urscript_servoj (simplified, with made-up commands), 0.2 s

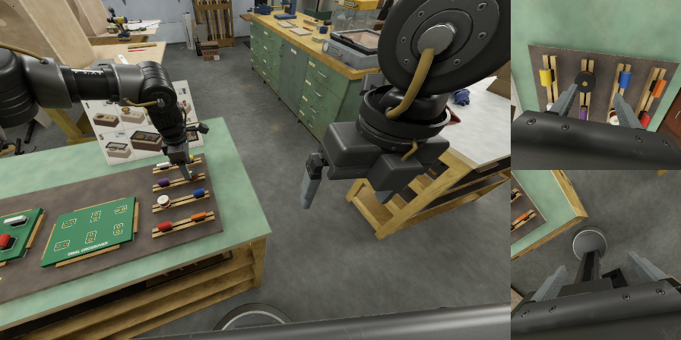R joints 139 29 -82 143 -66 49 -141, 277 -154 344, 0 0 -100, 0 -100 0, 110. L joints 107 19 -118 88 -68 17 -104, 577 190 112, 0 0 -100, -99 -15 1, 66. Torso joints 810. Base. Camera 129 -6 584, 66 -5 -75, -8 -100 0
right: servoj([2.4338, 0.4985, -1.4380, 2.4989, -1.1479, 0.8563, -2.4599])
right: rq_move(0)
left: servoj([1.8705, 0.3383, -2.0681, 1.5337, -1.1846, 0.3015, -1.8129])
left: rq_move(102)
set_torso([0.810])
set_base([0.000, 0.000, 0.0000])

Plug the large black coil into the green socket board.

right: servoj([2.4338, 0.4986, -1.4375, 2.4992, -1.1471, 0.8567, -2.4589])
left: servoj([1.8396, 0.3252, -2.0750, 1.4589, -1.1780, 0.2957, -1.7792])
set_base([0.000, 0.000, -0.0001])
